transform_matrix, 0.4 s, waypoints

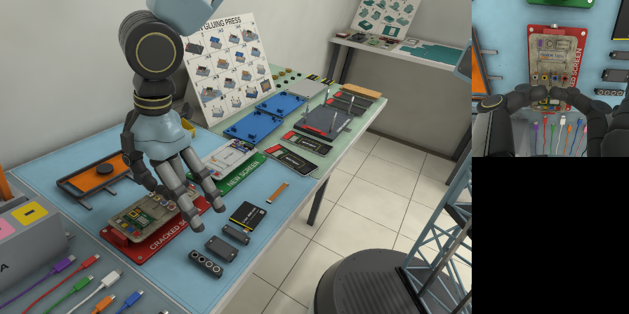R 816 71 870, 0 1 -100, -78 62 0, 2, tips 0 -16 158, 30 124 157, 0 8 160, -30 124 157. Camera 740 554 1285, -12 -82 -56, -99 7 10
matrix: -0.623 -0.783 0.004 0.816 -0.783 0.623 0.005 0.071 -0.006 0.000 -1.000 0.870; gripper: 0.002; thumb: 0.000 -0.016 0.158; index: 0.030 0.124 0.157; middle: 0.000 0.008 0.160; ring: -0.030 0.124 0.157

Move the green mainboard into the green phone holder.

matrix: -0.623 -0.783 -0.001 0.820 -0.783 0.623 0.003 0.076 -0.002 0.002 -1.000 0.868; gripper: 0.023; thumb: 0.000 -0.026 0.158; middle: 0.000 0.023 0.160; ring: -0.030 0.125 0.157
